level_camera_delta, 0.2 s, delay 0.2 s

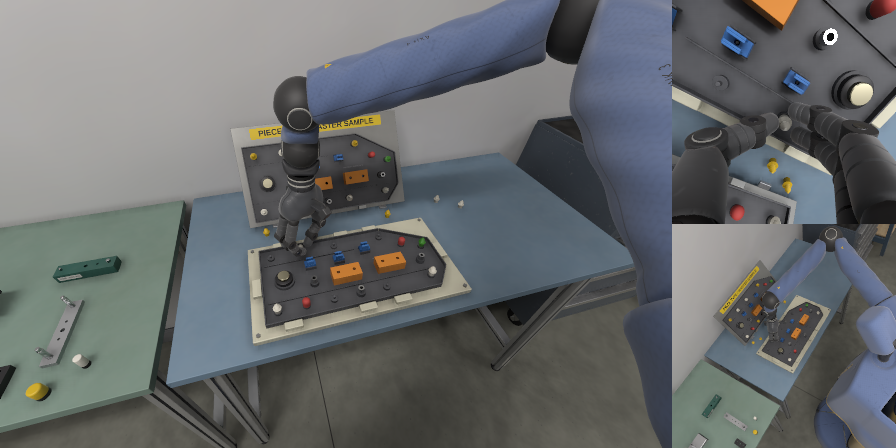R -87 549 510, -6 100 -5, -71 -8 -70, 11, tips 0 -17 176, 15 14 177, -15 19 178. Head -2 43. Camera 595, 0 69 73, 100 0 0

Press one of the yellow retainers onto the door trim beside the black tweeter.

R492471505500506500504t500498501i500504500m500499500
